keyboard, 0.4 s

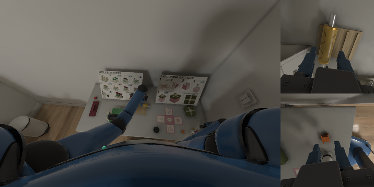R 519 815 143, -1 100 0, 10 0 -100, 34. L 18 807 404, 0 100 0, -22 0 -98, 50. Base. Camera 882, 0 85 53, 100 0 0

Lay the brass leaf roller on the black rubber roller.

R> f1 L> d1 f6
